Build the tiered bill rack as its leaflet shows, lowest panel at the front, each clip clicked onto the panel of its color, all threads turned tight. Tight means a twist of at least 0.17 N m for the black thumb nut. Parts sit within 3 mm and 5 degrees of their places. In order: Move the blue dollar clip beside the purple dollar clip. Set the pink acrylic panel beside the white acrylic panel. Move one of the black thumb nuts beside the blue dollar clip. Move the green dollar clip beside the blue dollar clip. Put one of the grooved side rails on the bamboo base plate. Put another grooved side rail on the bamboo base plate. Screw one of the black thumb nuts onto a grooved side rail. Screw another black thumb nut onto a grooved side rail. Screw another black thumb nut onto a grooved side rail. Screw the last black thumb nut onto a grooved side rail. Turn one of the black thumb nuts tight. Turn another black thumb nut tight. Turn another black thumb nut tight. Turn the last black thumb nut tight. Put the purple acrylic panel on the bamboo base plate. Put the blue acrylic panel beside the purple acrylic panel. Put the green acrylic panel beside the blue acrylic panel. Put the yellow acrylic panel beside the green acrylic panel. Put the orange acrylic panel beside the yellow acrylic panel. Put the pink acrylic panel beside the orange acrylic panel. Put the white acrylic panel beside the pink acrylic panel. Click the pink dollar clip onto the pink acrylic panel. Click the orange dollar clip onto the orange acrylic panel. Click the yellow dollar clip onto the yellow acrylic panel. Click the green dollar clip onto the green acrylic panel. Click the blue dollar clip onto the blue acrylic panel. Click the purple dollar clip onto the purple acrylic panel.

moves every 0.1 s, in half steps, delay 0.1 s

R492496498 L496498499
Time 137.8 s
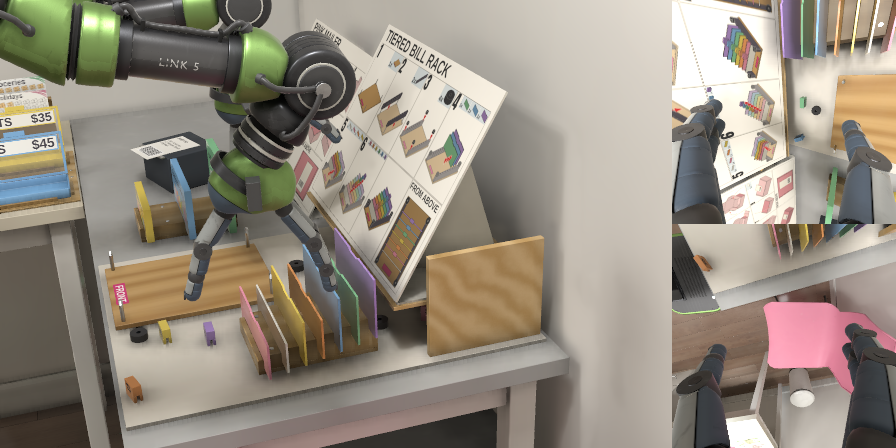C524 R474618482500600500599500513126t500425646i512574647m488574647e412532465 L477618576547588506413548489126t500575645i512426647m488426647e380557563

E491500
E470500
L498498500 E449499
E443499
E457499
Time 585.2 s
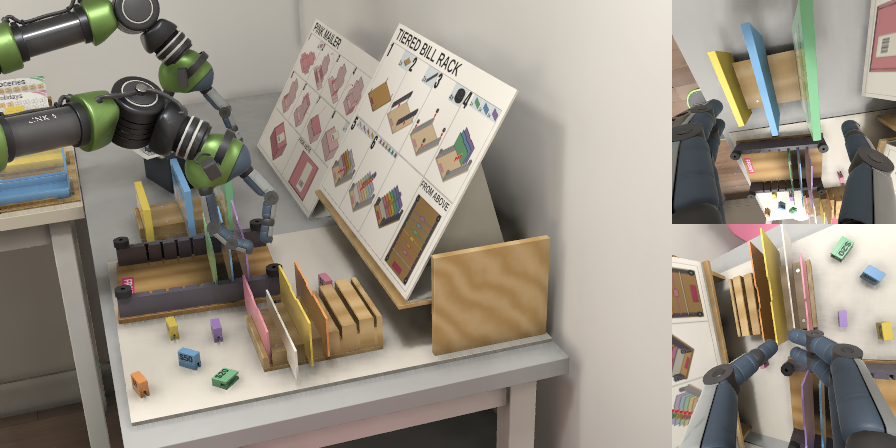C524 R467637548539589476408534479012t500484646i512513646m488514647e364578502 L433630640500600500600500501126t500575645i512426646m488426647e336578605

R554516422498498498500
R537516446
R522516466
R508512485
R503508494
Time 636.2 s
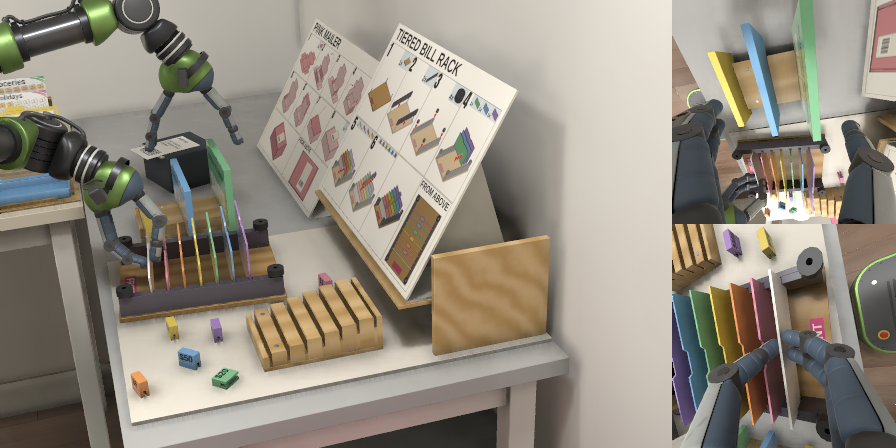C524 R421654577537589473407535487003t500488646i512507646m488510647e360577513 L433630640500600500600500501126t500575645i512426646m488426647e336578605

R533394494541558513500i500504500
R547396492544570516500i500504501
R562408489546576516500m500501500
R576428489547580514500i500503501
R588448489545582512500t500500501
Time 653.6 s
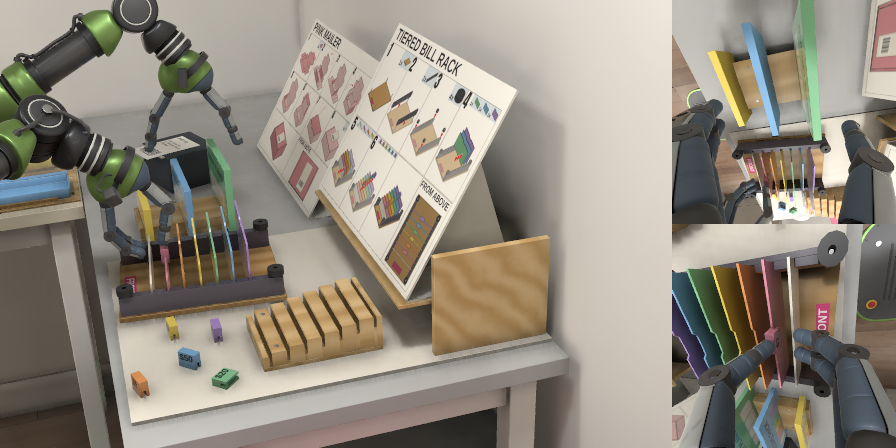C524 R422650578531595506407531481021t500480645i512518646m488518646e354606493 L433630640500600500600500501126t500575645i512426646m488426647e341604607

R496528498
R496532498
R496532498
Rt500504500
hold
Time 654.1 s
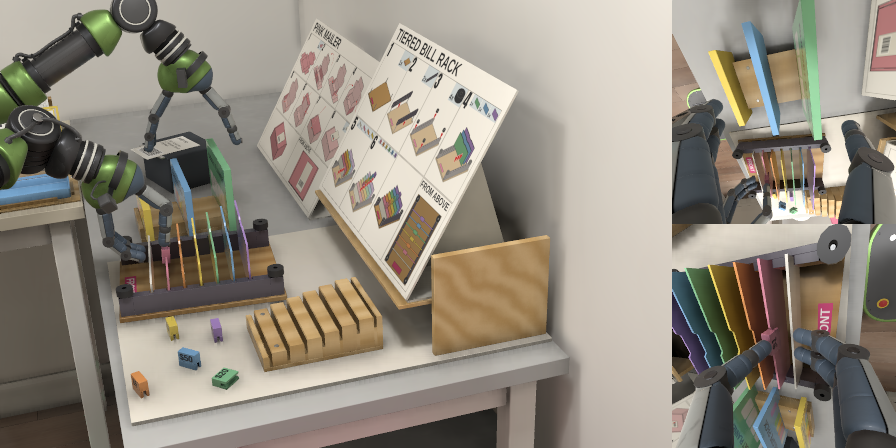C524 R422651578535594508408535482025t500477645i512518646m488518646e354606492 L432630640500600500600500501126t500575645i512426646m488426647e341604607

Rt500506500
Rt500507500
Rt500508500
Rt500509500
R498532498t500509500
R498534498t500510500
Rt500510500
Rt500511500
hold
Rt500512499
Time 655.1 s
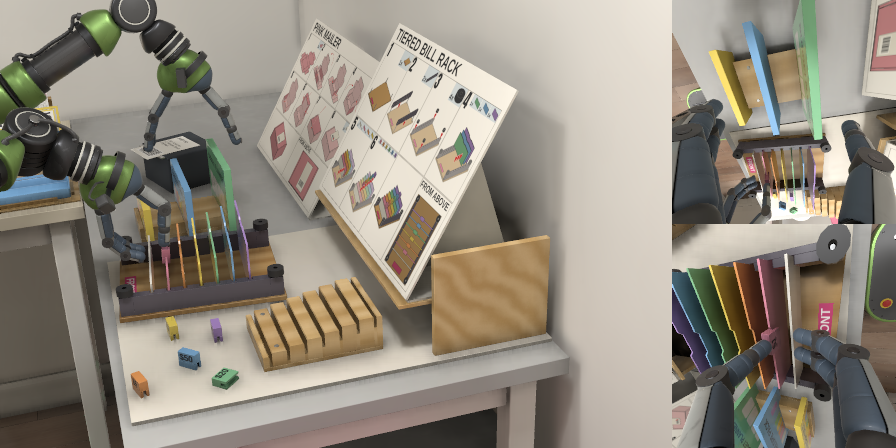C524 R422651578536593508409537482023t500478647i512518646m488518646e353606491 L432630640500600500600500501126t500575645i512426646m488426647e341604607

hold
Rt500512498
Rt500512498
Rt500513497
hold
Rt500513497
R496534498t500513497 Lt500496500i500504500m500504500
R496520498t500513497 L501500494500504500500t500488500i500513500m500512500
R498502498 L500502484500510500500t500488500
R498492498t500513497 L498506464500522500500t500488500i500512500m500510499
R499482496 L499508443500532500500t500488500i500512500m500510499
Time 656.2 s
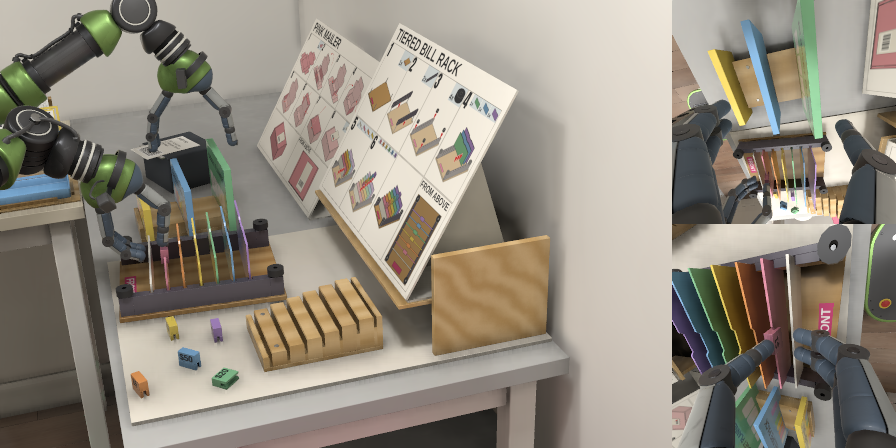C524 R422650579534594507408535482018t500483646i512518646m488518646e354607492 L433631638500600500600500498109t500564646i512438647m488437647e340605607

R504466482499502508500t500507498 L495510423502542500500t500488500i500512500m500511500
R512448465501506506500t500496501 L493512410502548500500t500488500i500512500m500512500
R526446435505514507500t500490502 L494514405502552500500t500489500i500512500m500512500
R539452408509520509500t500489502 L496514403502552500500t500488500i500512500m500512500
R554464386513526512500 L496514403502554502500t500488500i500512500m500512500
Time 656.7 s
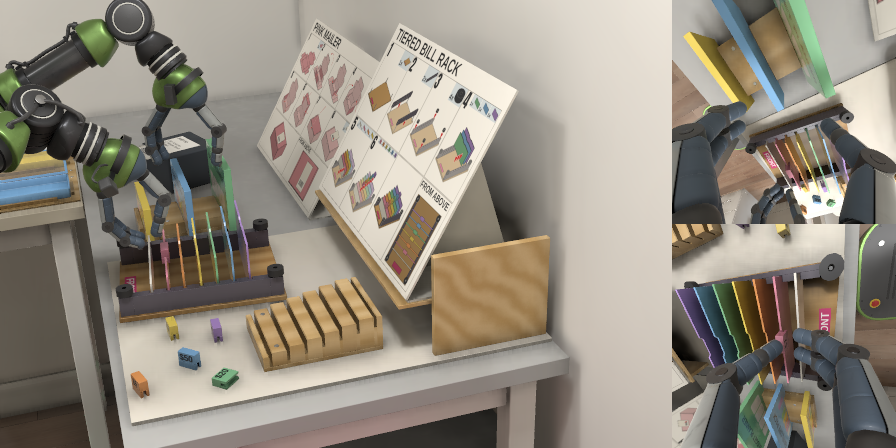C524 R425642571530595507406530487015t500486645i512518646m488518646e352606489 L432633621500600502594501465076t500547646i512455647m488453647e337605603

R560474372513528512500 L496514403500554502500t500488500i500512500m500512500
R563480365513530512500 L496514405500554500500t500488500i500512500m500512500
R563482363513530512500 L496514405500554500500t500488500i500512500m500512500
R563482363513530512500 L496514405500552500500t500488500i500512500m500512500
R563480363513530512500 L496514405500552500500t500488500i500511500m500512500
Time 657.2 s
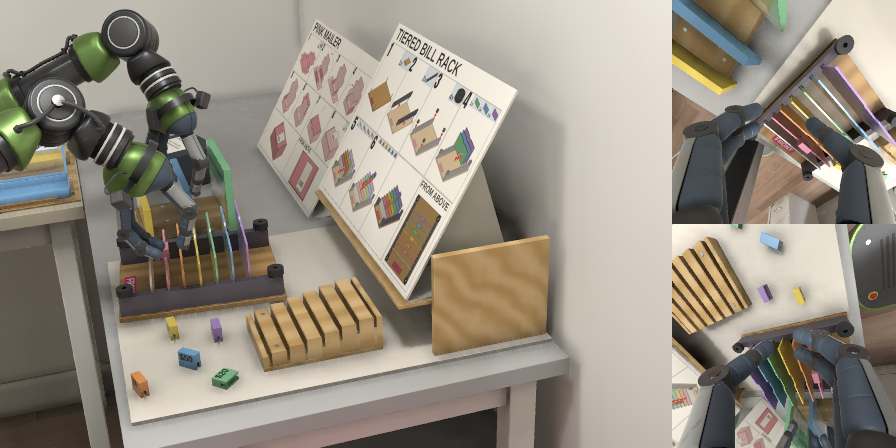C524 R438636543522597512403521510021t500481645i512518646m488518646e343606486 L432636600500600503572502430042t500529646i512472647m488470647e337605601

R565482363513530512500 L495514407500552500500t500494500i500505500m500510500
R565482363513530512500 L495516407502554502500t500495500i500505500m500505500
R565482361513530512500 L496514405502554502500t500497499i500502499
R563482363513530512500 L496514405502554500500t500490497i500507498m500505498
R560482370513528510500 L496512405500554500500t500499500i500501500m500502500
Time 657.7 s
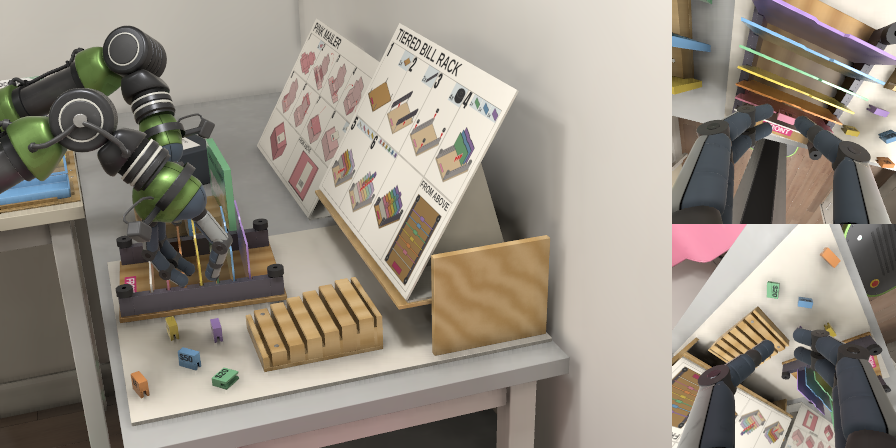C524 R451633516516597517406510531021t500481645i512518646m488518646e346606492 L431639581501600505542504409023t500520646i512480647m488480647e340605599

R553484384511526509500 L494514405500554500500
R539486410507520507500 L496514405500552500500
R528490439503514504500 L493514406500552502500
R514494467502508502500 L495514407500552502500t500501500
L493512406500554502500t500501500
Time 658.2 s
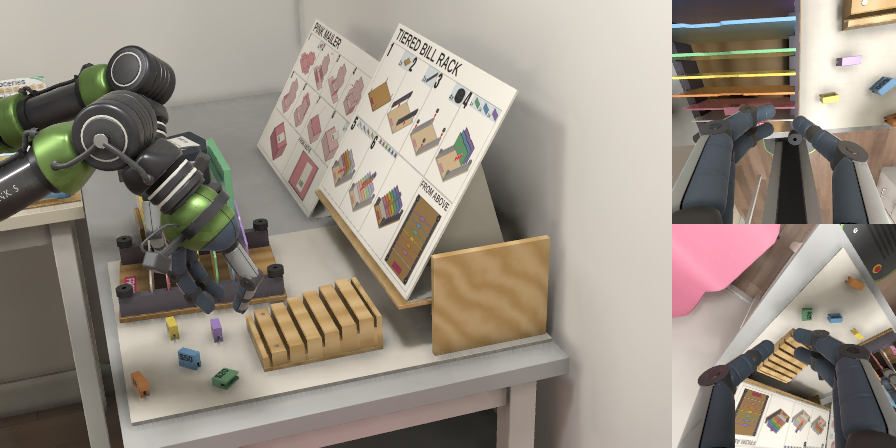C524 R462630493513596523412501548021t500481645i512518646m488518646e358606494 L431643560503600505503505400020t500519646i512482646m488482647e346603594

L495512407500554500500
L493512406500554500500
L493514406502554500500
L493514406502554500500
L495514407502552500500
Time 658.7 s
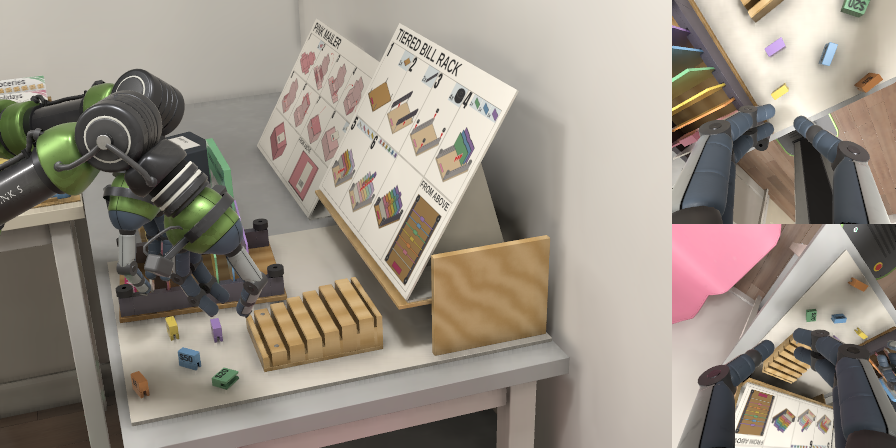C524 R463629491513596523413500549021t500481645i512518646m488518646e360606493 L430646537504600505458506409021t500519646i512482646m488482647e357598583

L495512407500552500500
L495512407500552500500
L493512408500552502500
L494514417500548502500
L495516429500542500500
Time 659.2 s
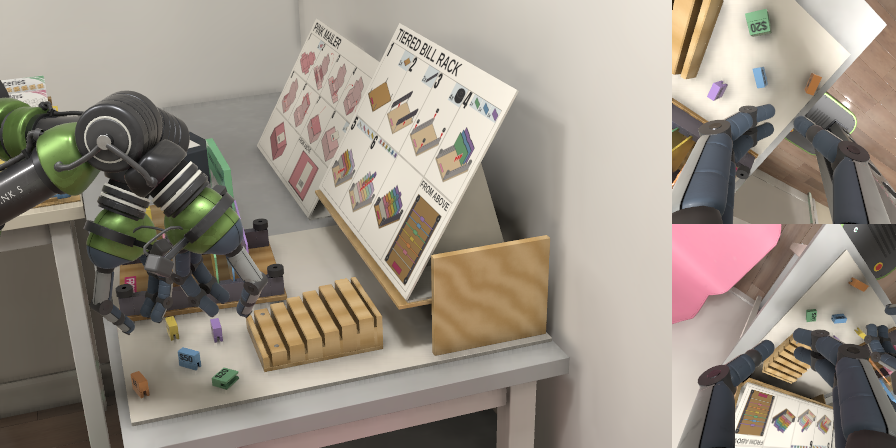C524 R463630491513596523413500549021t500481645i512518646m488518646e360606493 L429649516505600504426507433021t500519646i512482646m488482647e367590570

L496516451500530500500
L497516471500518500500
L498512486
L499510496
L498504500
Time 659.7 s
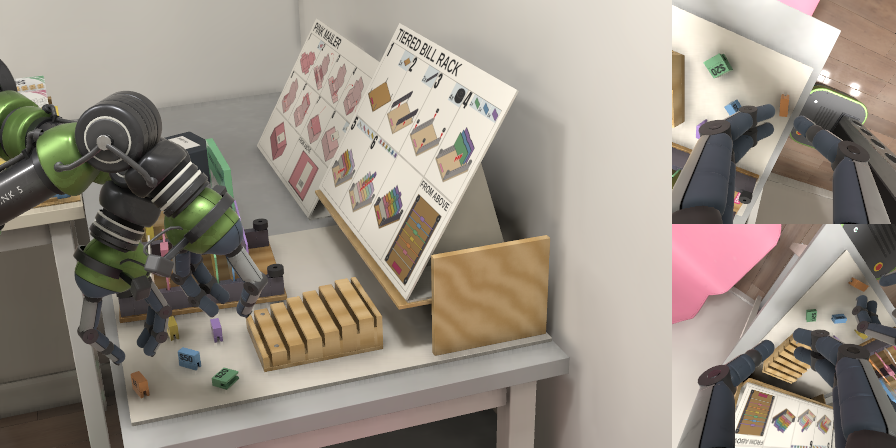C524 R463630491513596523413500549021t500481645i512518646m488518646e360606493 L429653507505600504415507447021t500519646i512482646m488482647e371585564

hold
hold
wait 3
L498498504
R498498504
hold
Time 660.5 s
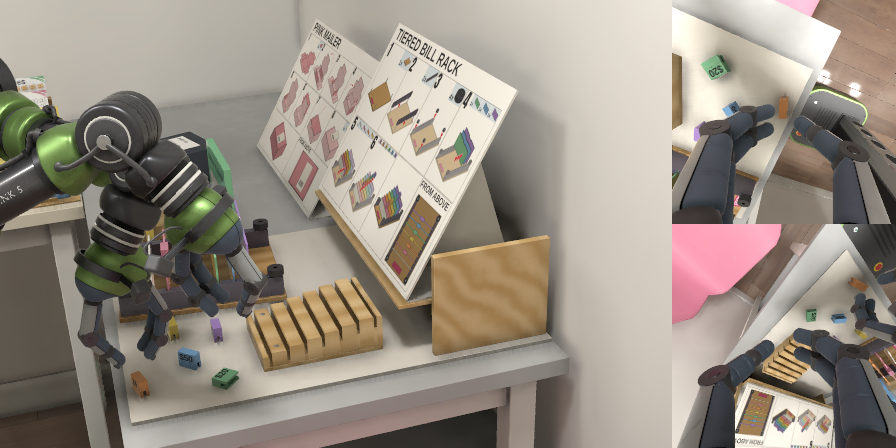C524 R463630491513596523413500549021t500481645i512518646m488518646e360606493 L429654507505600504416507447021t500519646i512482646m488482647e371585565

hold
hold
L500508504
L499516506500500498500
L501530506
L501538506
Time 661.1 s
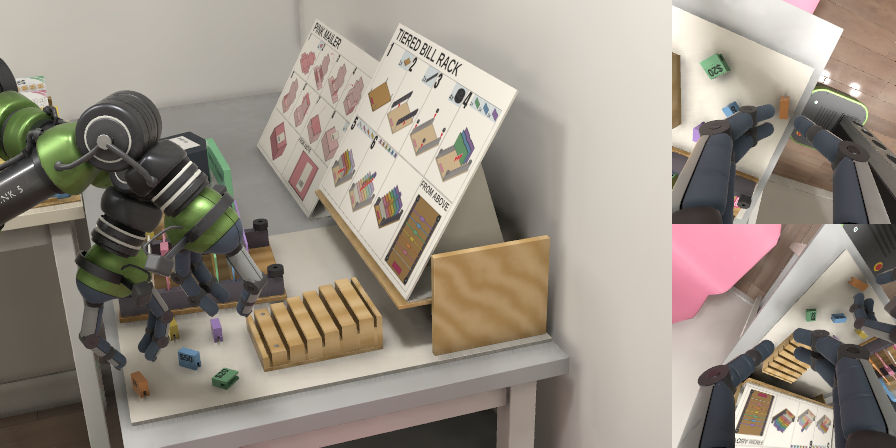C524 R463630492513596523413500549021t500481645i512518646m488518646e360606494 L429656508506600504416507447021t500519646i512482646m488482647e371585565

L501540504
L500534502
L498524502498498500500
L498516502
hold
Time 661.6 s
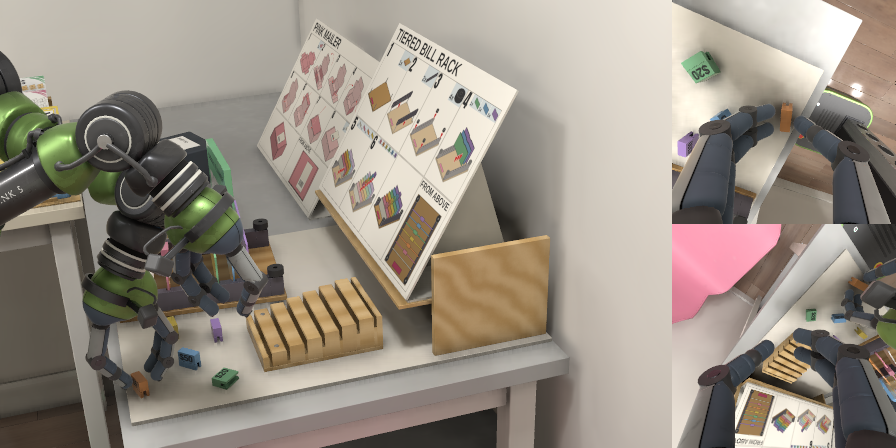C524 R463630492513596523413500549021t500481645i512518646m488518646e360606494 L430663508506600504416507447021t500519646i512482646m488482647e373584564

hold
hold
Lt500496500i500504500m500504500
Lt500495500i500505500m500505500
Lt500495500m500505500
Lt500495500i500505500m500505500
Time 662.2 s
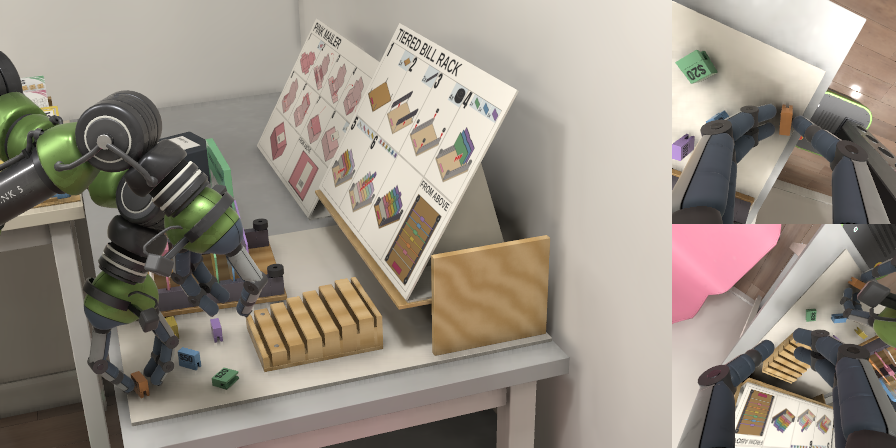C524 R463630492513596523413500549021t500481645i512518646m488518646e360606494 L430664509506600503416507446016t500517646i512484647m488484647e373584564

Lt500495500i500505500m500505500
Lt500499500i500505500m500505500
Lt500494497i500504498m500505498
Lt500482491i500513494m500513494
Lt500472483i500520489m500521489
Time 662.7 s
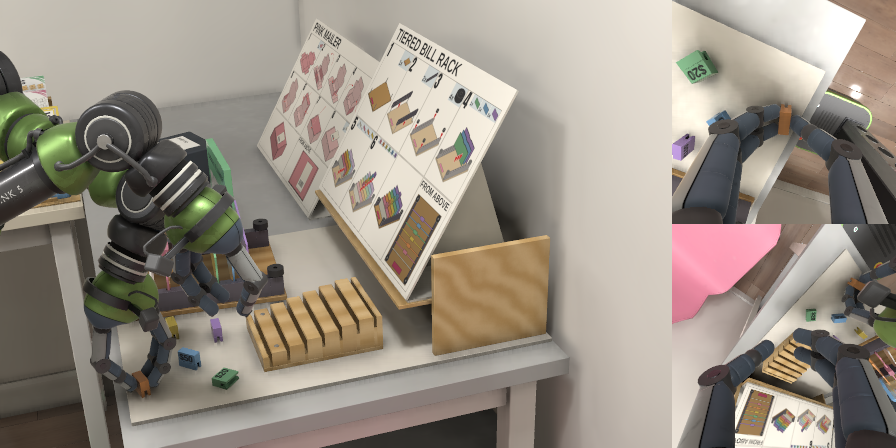C524 R463630492513596523413500549021t500481645i512518646m488518646e360606494 L430664509506600503416507446008t500514646i512488647m488489647e373584564

Lt500471482i500522488m500523488
L498496500i500523488
L498490502t500473484
L498480502500502498500
L498466504495510491500
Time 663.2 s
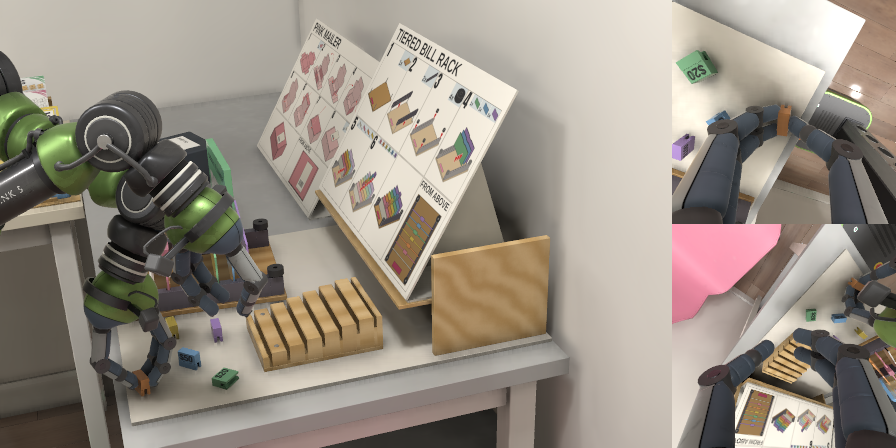C524 R463630492513596523413500549021t500481645i512518646m488518646e360606494 L430663508506600503416507446005t500511644i512488646m488489646e372584564

L495452507490520483500
L494444515482536470500
L493440523477550459500
R496498501 L494444534474562450500
L495448544472570446500
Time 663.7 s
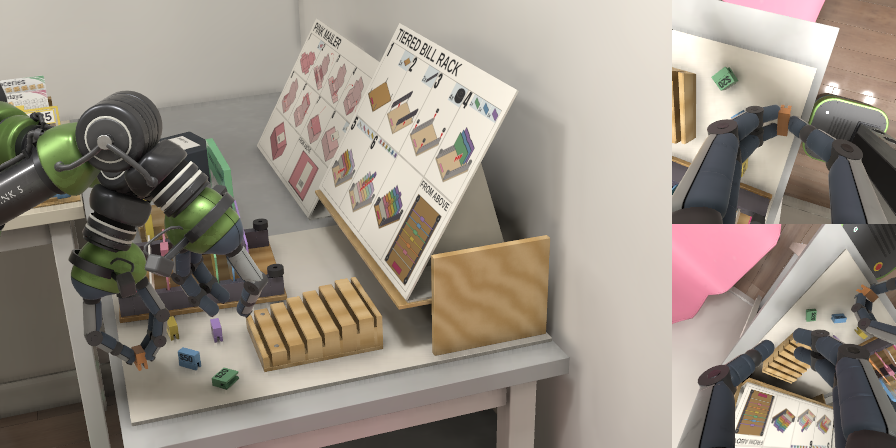C524 R463630492513596523413500549021t500481645i512518646m488518646e360606493 L430652511524596488408519465005t500511644i512488646m488489646e359595574

L495458554477574443500t500474485m500524487
L498466562481576443500
L497474570485576444500
L501482577489578444500
L502488583495580445500
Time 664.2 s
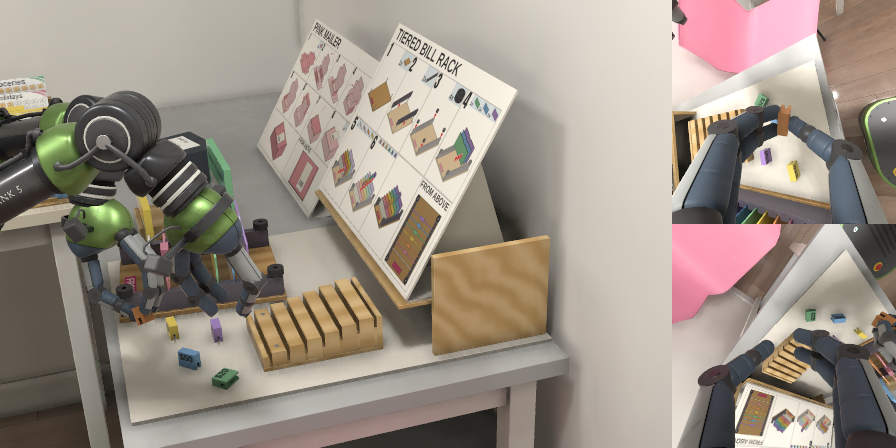C524 R463630492513596523413500549021t500481645i512518646m488518646e360606494 L430644521544578456414551506005t500511644i512489646m488489646e346603586

L503494587501580446500
L503498589505582446500
L503500591508582449500
L505500593514582449500
L505500593520582452500
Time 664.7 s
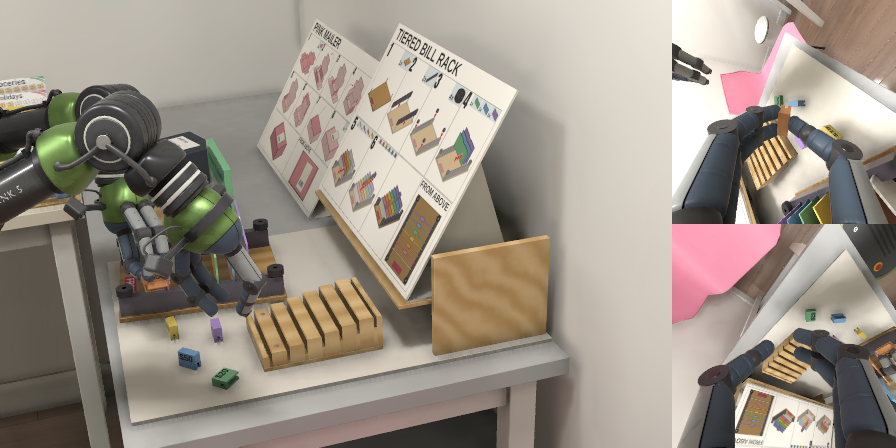C524 R463630492513596523413500549021t500481645i512518646m488518646e360606493 L431643541534560428465580549005t500511644i512489646m488489646e336606596

L505498591524582453500
L505498589528582455500
L505498587533582458500
L504498583537580460500
L505498575541580463500
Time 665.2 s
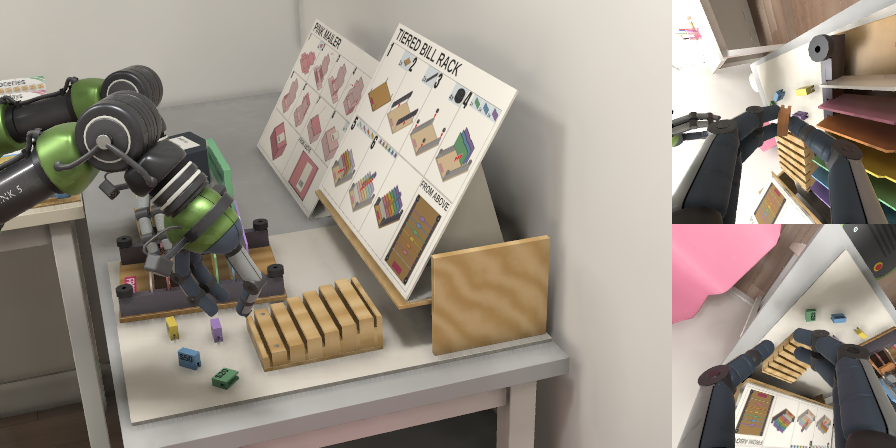C524 R463630492513596523413500549021t500481645i512518646m488518646e360606494 L432643559511565425523572566005t500511644i512489646m488489646e337605598

L503498571545578465500
L503496561550578468500
L501496555554576470500
L501496542557574475500
L500496532559570477500
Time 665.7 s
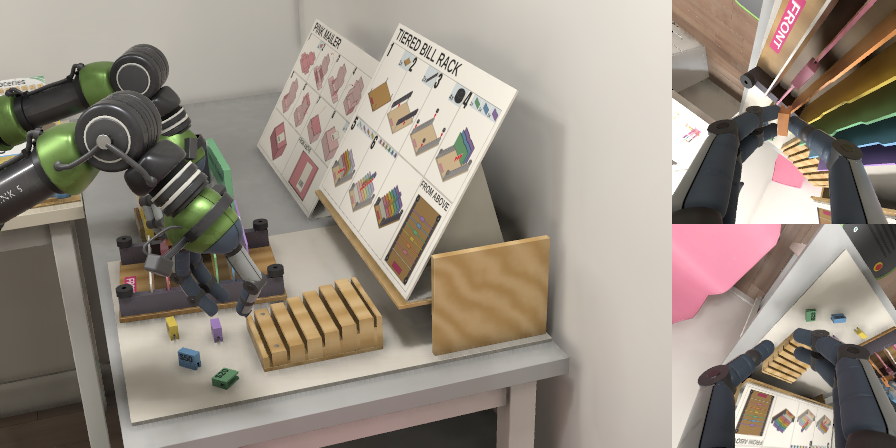C524 R463630492513596523413500549021t500481645i512518646m488518646e360606494 L433643575493587451575537555005t500511644i512489646m488489646e340605598

L499498522557564481500
L498502514550554486500
L499508508537538490500t500474486i500524487
L498512504523522493500
L498514504512510497500
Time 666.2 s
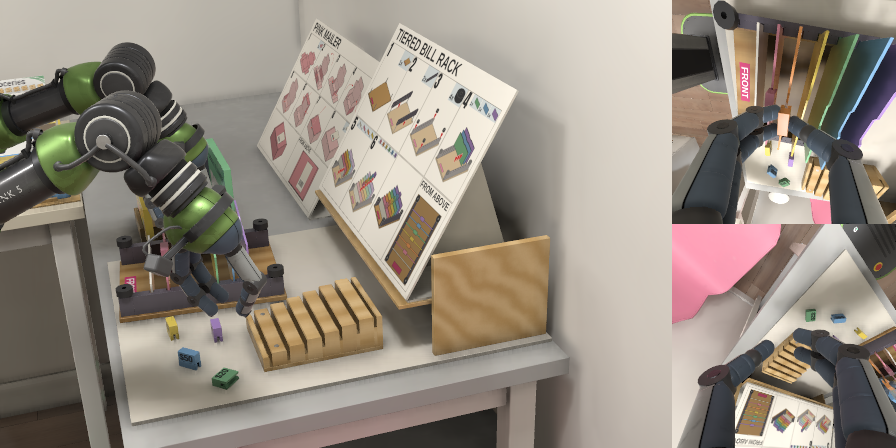C524 R463630492513596523413500549021t500481645i512518646m488518646e360606494 L434643581492599493597510524005t500511644i512489646m488489646e338605596

L496510501504504499500
hold
hold
L498500500
hold
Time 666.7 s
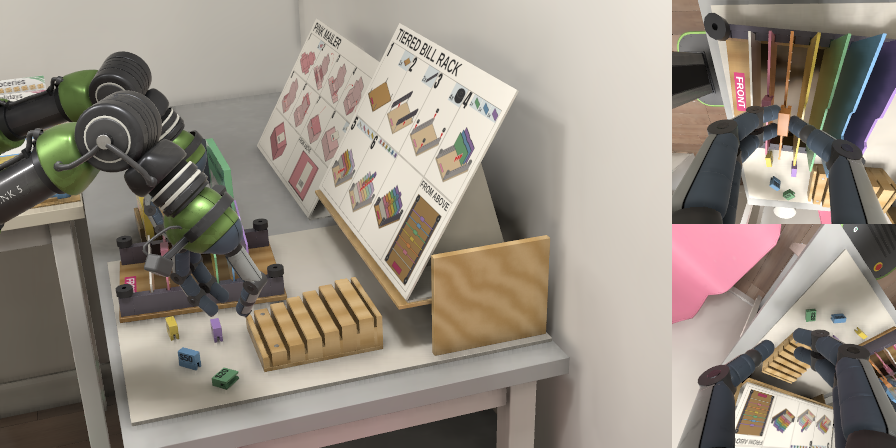C524 R463630492513596523413500549021t500481645i512518646m488518646e360606494 L434645581493600498598507520005t500511644i512489646m488489646e337605596

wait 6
Lt500474486m500525486
hold
L496500503498500502500
L495502505494500503500
L495506505
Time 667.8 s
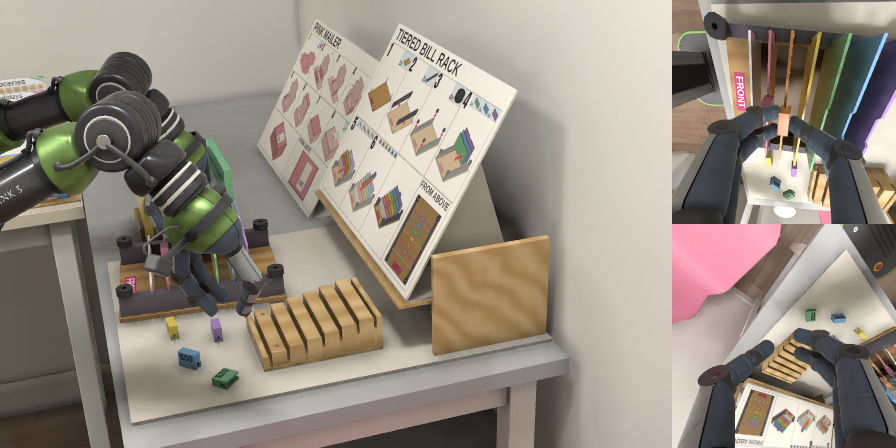C524 R463630492513596523413500549021t500481645i512518646m488518646e360606494 L433646581493600497598508520005t500511644i512489646m488489646e337605596

L496510503496500503500
L496512501
L498512502
hold
hold
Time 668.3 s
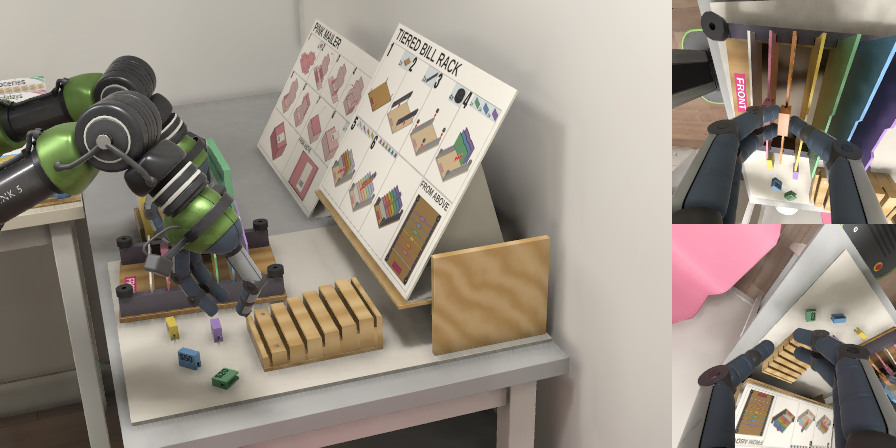C524 R463630492513596523413500549021t500481645i512518646m488518646e360606494 L433648582490599495598510519005t500511644i512489646m488489646e337605597

hold
L498502500
hold
L498502500
hold
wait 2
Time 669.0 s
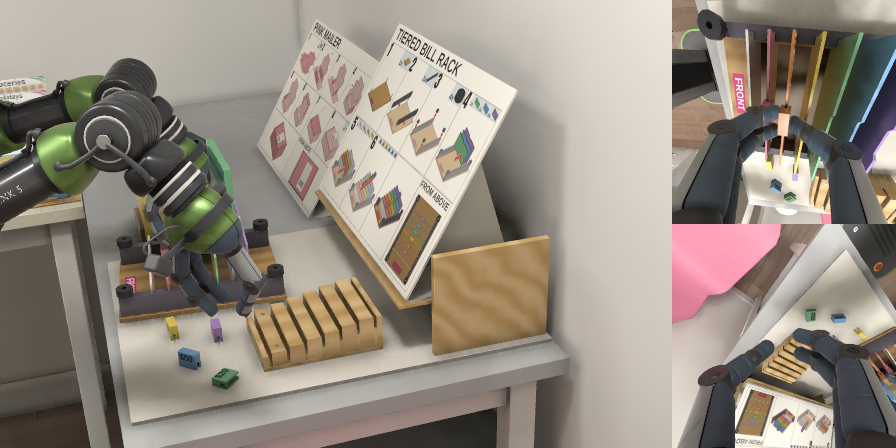C524 R463630492513596523413500549021t500481645i512518646m488518646e360606494 L433649581491599495598510519005t500511644i512489646m488489646e337605597

Lt500487494i500513494m500513494
Lt500499500i500501500m500501500
Lt500501500i500499500m500499500
Lt500502500i500497500m500497500
Lt500503500i500496500m500497500
Lt500503500m500496500
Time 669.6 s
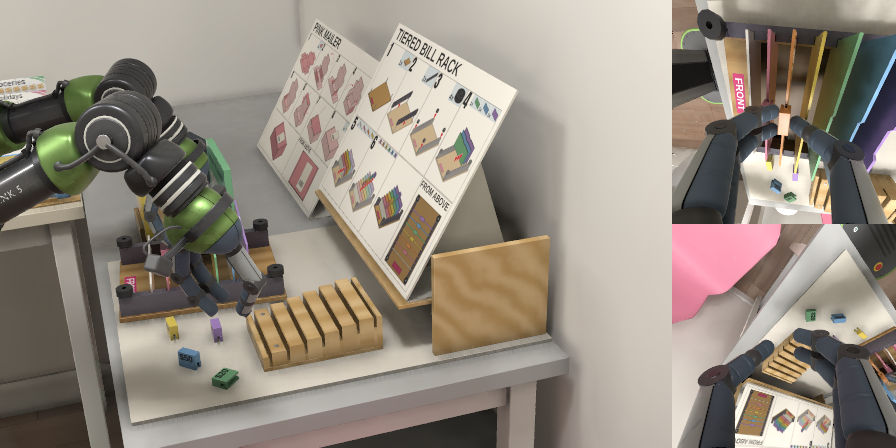C524 R463630492513596523413500549021t500481645i512518646m488518646e360606494 L433649581491599495598510519011t500514645i512486646m488487647e337605597

Li500497500
Lt500502500i500498500m500497500
Lt500502500i500498500m500498500
Lt500502500m500498500
hold
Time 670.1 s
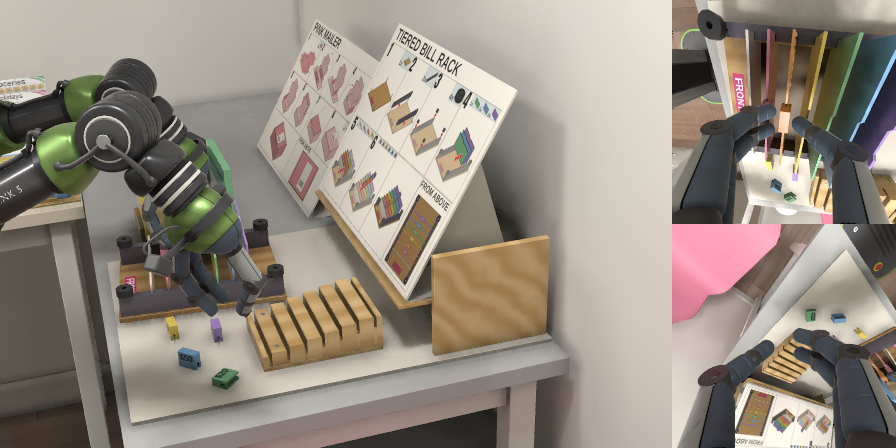C524 R463630492513596523413500549021t500481645i512518646m488518646e360606494 L433649581491599495598510519018t500518645i512483646m488482647e337605597

L496496501i500499500
L496490501500500498500
L496482501500500496500
L492480499504500486500
L484486498507500475500t500501501
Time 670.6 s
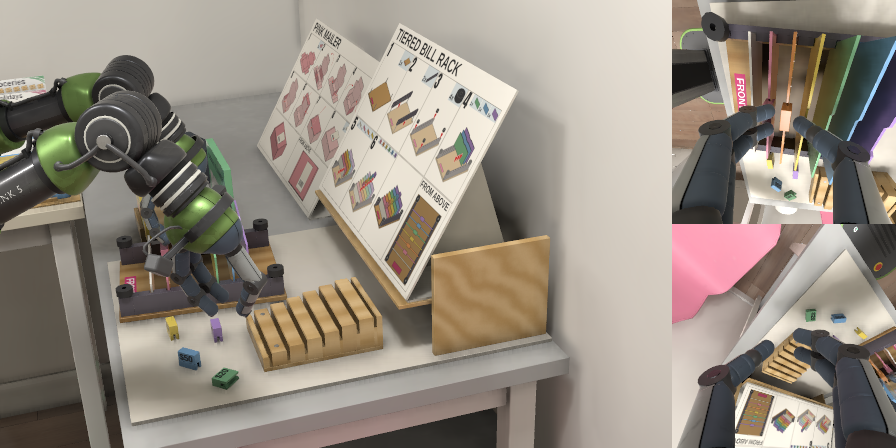C524 R463630492513596523413500549021t500481645i512518646m488518646e360606494 L433646582493600496598507519020t500519645i512482646m488482647e336606597

L476498495511500461500
L472506497512500455500
L472510495512500455500
L476514497511500459500
L482516496508502471500
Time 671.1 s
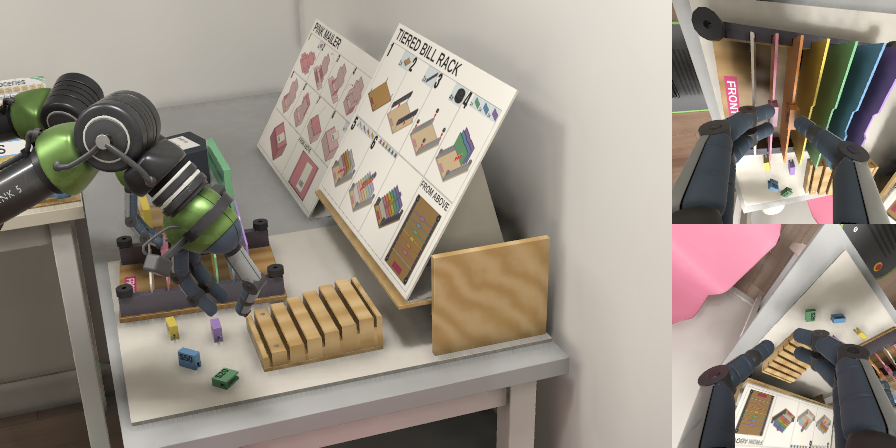C524 R463629492513596523413500549021t500481645i512518646m488518646e360606494 L429647581521598503596479519021t500520646i512482646m488481647e320607600

L488518499504502482500
L492520499
L494526499
L494528499t500499499
L494532501t500498500
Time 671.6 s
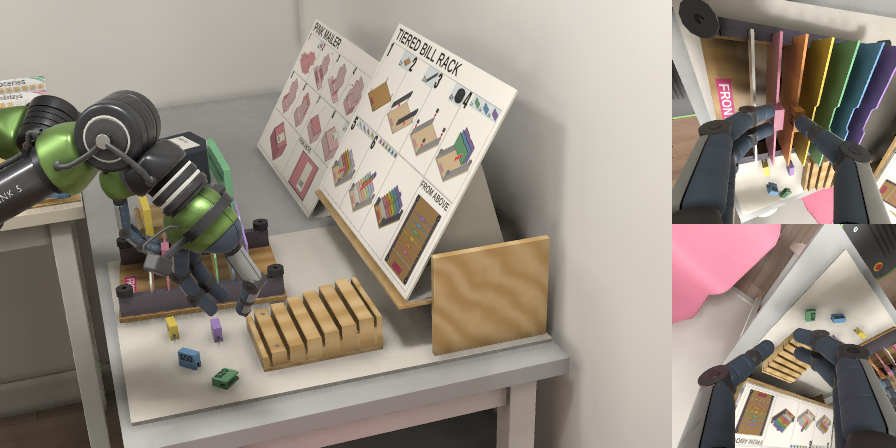C524 R463629492513596523413500549021t500481645i512518646m488518646e360606494 L428649580533594506593466518023t500522645i512482646m488482647e312606603

L494532501t500497500
hold
Lt500496501
L496528501t500495501
Lt500494501
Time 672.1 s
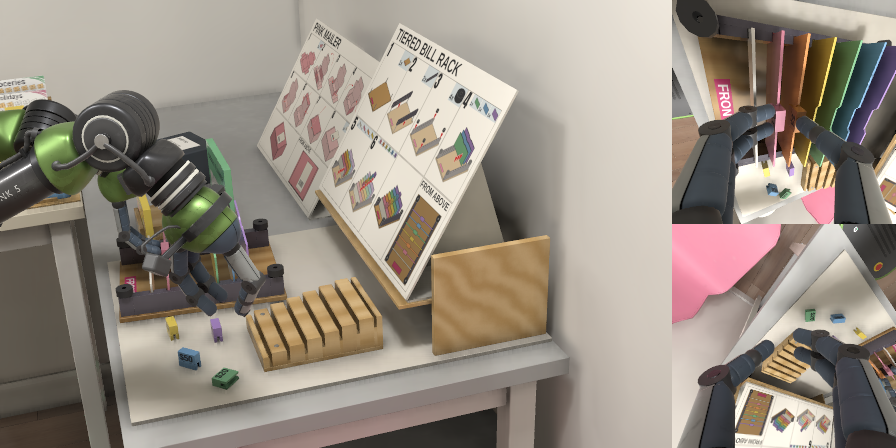C524 R463629492513596523413500549021t500481645i512518646m488518646e360606494 L428650580534594506592465518024t500523645i512482646m488482647e311606603

hold
Lt500493500
L496532501
L496534501t500493500
hold
L494534501
R502500500
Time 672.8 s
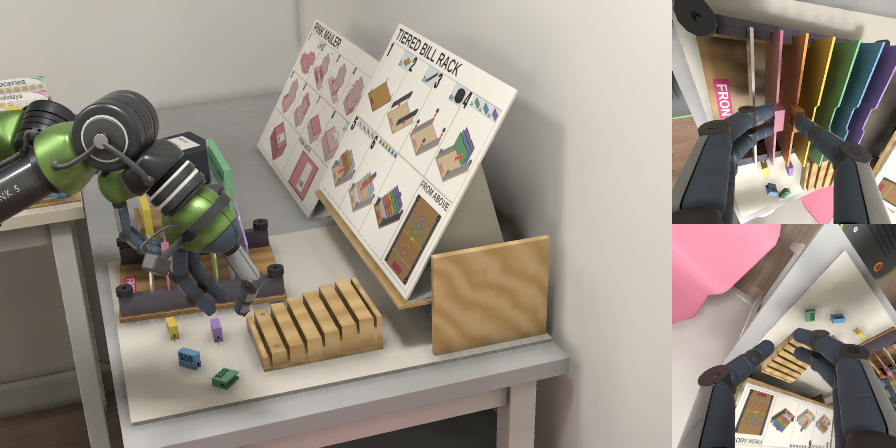C524 R462629492513596523413501549021t500481645i512518646m488518646e360606494 L428650580535593506592464518022t500521645i512481646m488481647e311606603

Lt500493500
hold
hold
Lt500492500
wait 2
Lt500492500
L494526501
L496510501t500492500
L496496501
L498488502
L497480496499498508500
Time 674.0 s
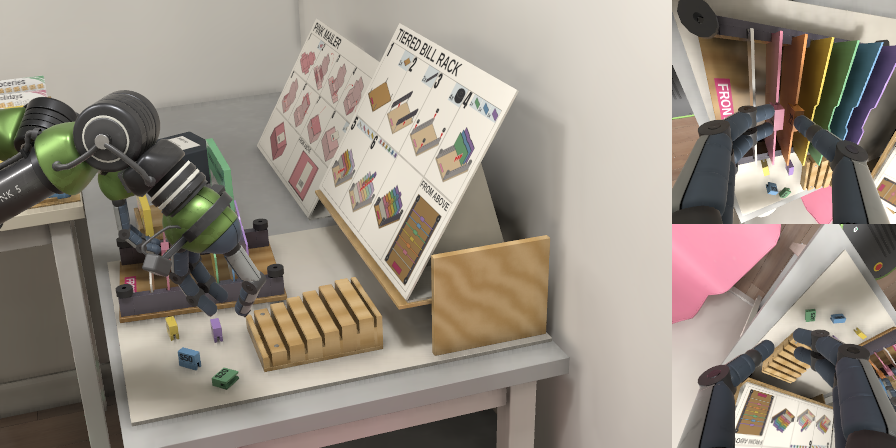C524 R463630492513596523413500549021t500481645i512518646m488518646e360607493 L428649580533594506593467518020t500519647i512481646m488481647e312606603

L498470482499496510500t500494498
L504468454496494516500
L511478423493492523500t500504499
L521498394492488531500t500506500
L526520368489484539500t500506500
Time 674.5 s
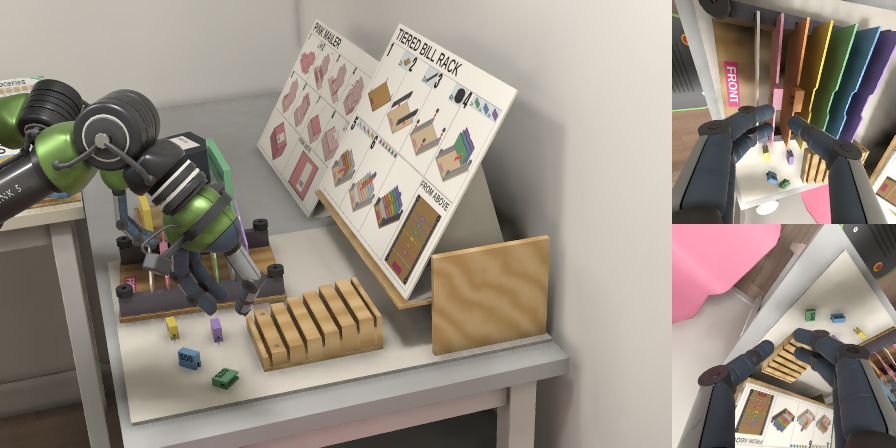C524 R463629492513596523413500549021t500481645i512518646m488518646e360606493 L429644572522597505595477522016t500515645i512481646m488481647e324607598

L527534362489484541500
L521538376489486537500t500502500
L513534407493490527500
L505528440494492517500
L502522470
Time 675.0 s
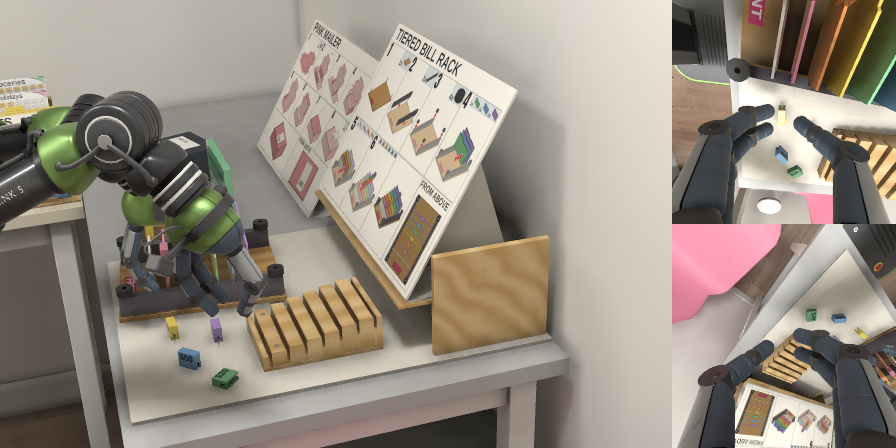C524 R463630491513596523413500549021t500481645i512518646m488518646e360606494 L433651546496600499594504533021t500520645i512481646m488481647e346602585

L499514488498498504500
L500508498
hold
hold
hold
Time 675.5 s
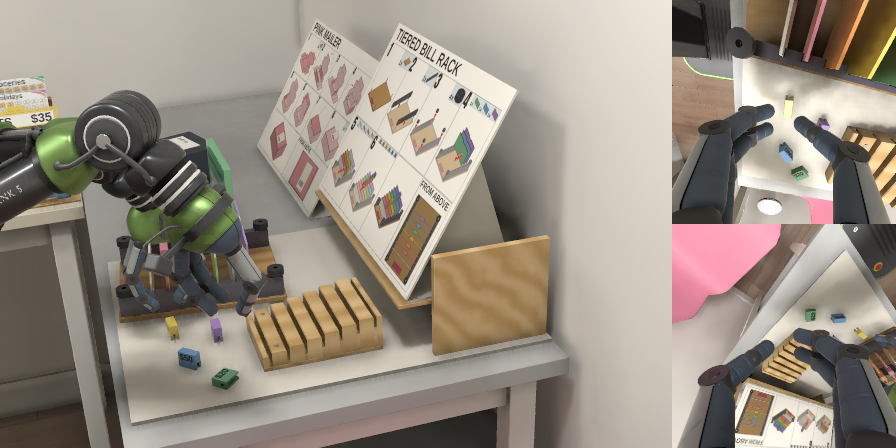C524 R463629492513596523413500549021t500481645i512518646m488518646e360606493 L434654543493600498594507534021t500520645i512481646m488481647e348602584

hold
L498506502
L500516504
L501530506
L501538506500498498500
L500540504
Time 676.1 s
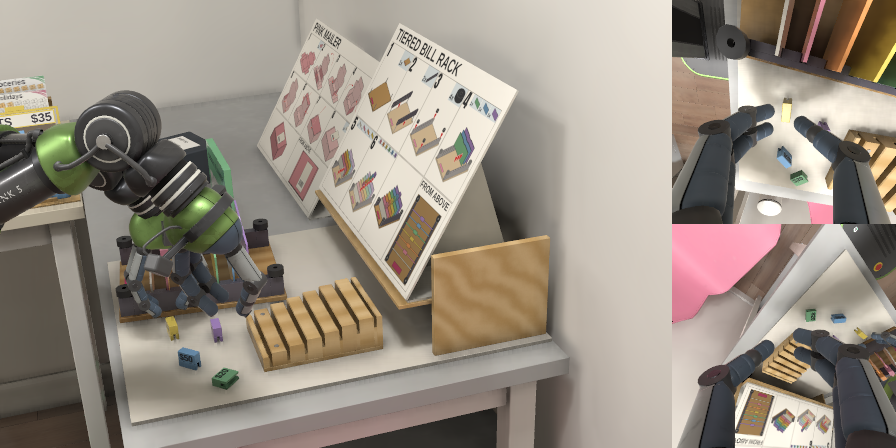C524 R463630492513596523413500549021t500481645i512518646m488518646e360606493 L434658543493600498594507534021t500520645i512481646m488481647e348602584

L498536502
L498526502498500500500
L498516502
hold
hold
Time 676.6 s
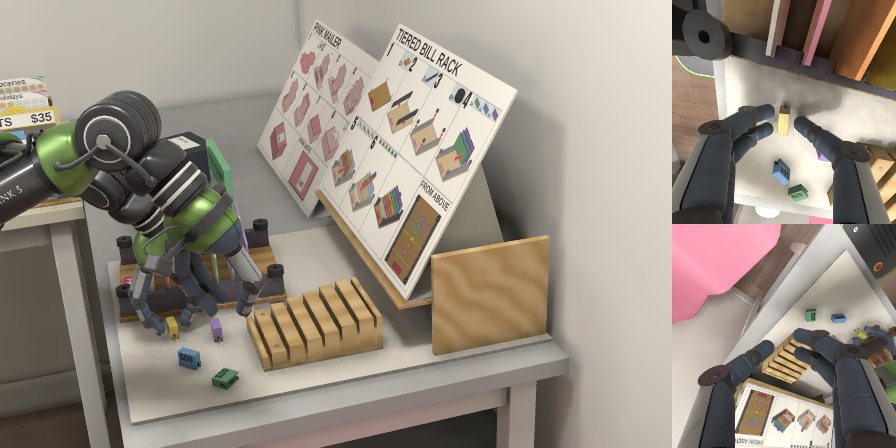C524 R463629492513596523413500549021t500481645i512518646m488518646e360606493 L434664544494600497594507535021t500520645i512481646m488481647e348602584

hold
Lt500496500i500504500m500505500
Lt500495500i500505500
Lm500505500
Lt500495500i500505500m500506500
Lt500495500i500505500m500506500
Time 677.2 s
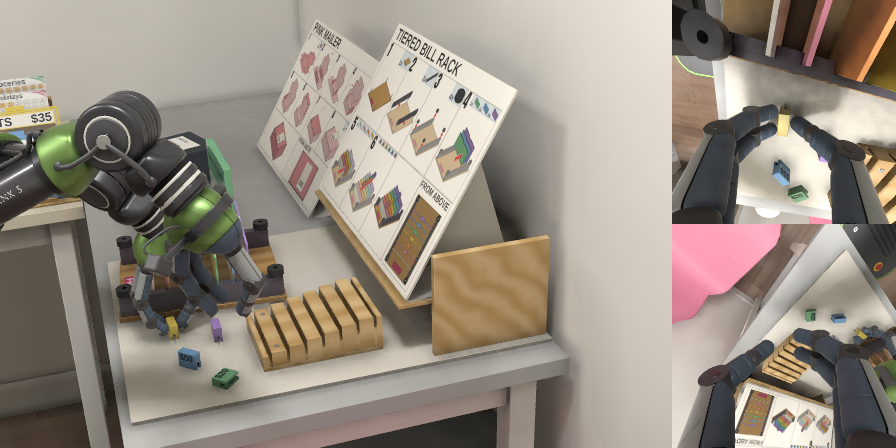C524 R463630492513596523413500549021t500481645i512518646m488518646e360606493 L434664544494600497594507535011t500515645i512486647m488486647e347602584

Lt500495500i500505500m500506500
Lt500495498i500504499m500505498
Lt500484491i500512494m500513493
Lt500474484i500521489m500521488
Lt500471482i500523488m500524487
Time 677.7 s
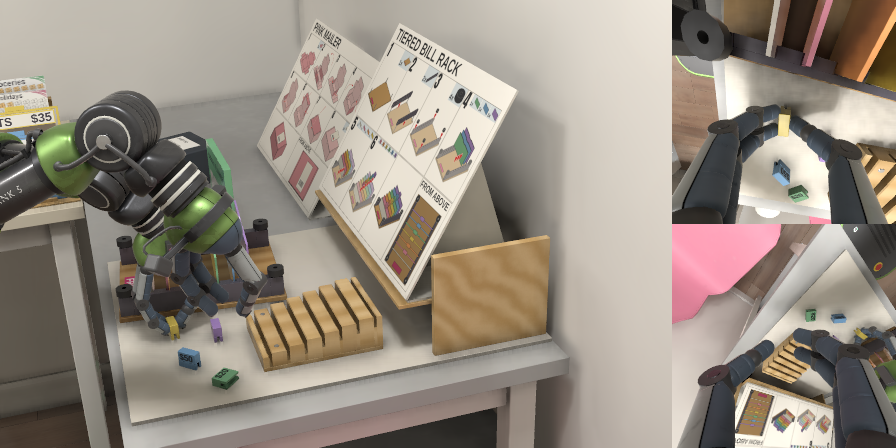C524 R463630492513596523413500549021t500481645i512518646m488518646e360606493 L434664544494600497594507535006t500512644i512488646m488489646e347602584

Lt500473484
L498492500
L498480502i500523488
L500456504500502500500
L499434512
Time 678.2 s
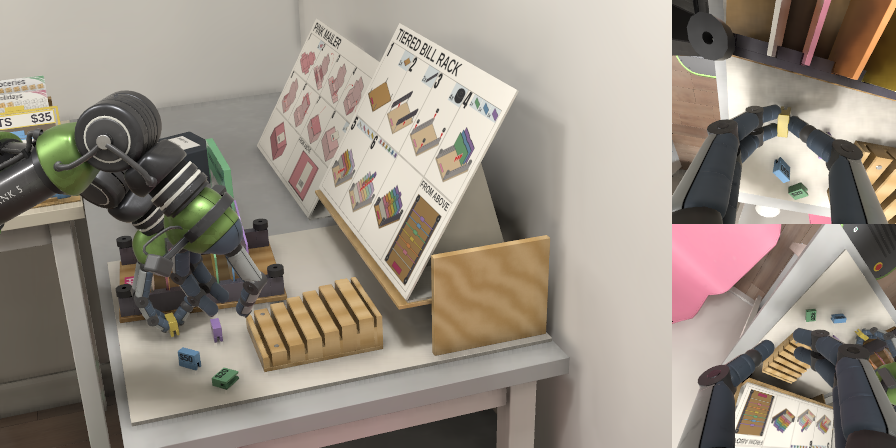C524 R463630492513596523413500549021t500481645i512518646m488518646e360606493 L434661544494600497594507534005t500511644i512488646m488489646e347602584

L501416528500504500500
L502408549500506500500
L507416577500510500500
L510434602500512500500
L513462624500512500500
